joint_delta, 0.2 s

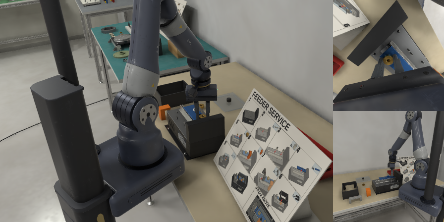R joints -2 24 119 0 37 142, 359 13 974, 0 0 -100, -65 76 0, 27. Torso joints 582. Base. Camera -449 -792 1629, 54 69 -48, 75 -66 -10

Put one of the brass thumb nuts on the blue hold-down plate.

R501501502499497729475 B500500500
